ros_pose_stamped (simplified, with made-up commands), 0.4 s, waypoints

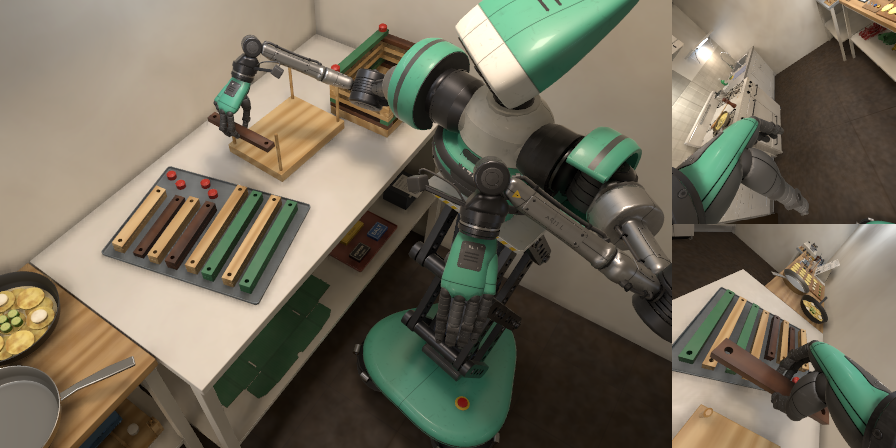R 262 -628 206, 0 1 -100, 98 18 0, 25, tips 15 26 124, 24 66 125, 6 66 124, -10 43 56, -22 42 51. L 409 198 450, 0 1 -100, -87 -50 0, 96, tips 15 12 123, 21 -106 124, 4 -106 125, -13 -107 122, -28 -104 102. Base. Camera 851 445 1244, -41 -48 -77, -74 67 -3
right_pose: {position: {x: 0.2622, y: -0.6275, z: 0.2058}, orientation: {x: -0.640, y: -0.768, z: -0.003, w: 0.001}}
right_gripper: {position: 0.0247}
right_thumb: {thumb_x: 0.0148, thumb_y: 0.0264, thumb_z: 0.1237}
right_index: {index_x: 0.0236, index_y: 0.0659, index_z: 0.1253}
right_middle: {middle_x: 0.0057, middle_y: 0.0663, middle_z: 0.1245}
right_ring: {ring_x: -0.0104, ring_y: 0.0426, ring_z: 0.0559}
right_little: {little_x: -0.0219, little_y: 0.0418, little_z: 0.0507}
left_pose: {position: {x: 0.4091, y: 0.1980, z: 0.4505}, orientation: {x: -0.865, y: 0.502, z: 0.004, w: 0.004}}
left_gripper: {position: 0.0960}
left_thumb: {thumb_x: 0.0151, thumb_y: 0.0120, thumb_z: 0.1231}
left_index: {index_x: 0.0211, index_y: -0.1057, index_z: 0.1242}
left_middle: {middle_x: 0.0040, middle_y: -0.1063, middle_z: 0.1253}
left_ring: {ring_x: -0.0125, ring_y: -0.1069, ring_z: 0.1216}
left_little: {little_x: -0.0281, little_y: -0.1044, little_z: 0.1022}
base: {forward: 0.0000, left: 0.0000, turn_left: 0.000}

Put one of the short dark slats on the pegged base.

right_pose: {position: {x: 0.2421, y: -0.6563, z: 0.2000}, orientation: {x: -0.640, y: -0.768, z: -0.002, w: 0.001}}
right_gripper: {position: 0.0097}
right_thumb: {thumb_x: 0.0168, thumb_y: 0.0455, thumb_z: 0.1178}
right_index: {index_x: 0.0227, index_y: 0.0553, index_z: 0.1222}
right_middle: {middle_x: 0.0055, middle_y: 0.0576, middle_z: 0.1215}
right_ring: {ring_x: -0.0101, ring_y: 0.0422, ring_z: 0.0561}
right_little: {little_x: -0.0215, little_y: 0.0418, little_z: 0.0506}
left_pose: {position: {x: 0.4093, y: 0.1985, z: 0.4503}, orientation: {x: -0.865, y: 0.502, z: 0.004, w: 0.004}}
base: {forward: -0.0001, left: 0.0000, turn_left: 0.000}
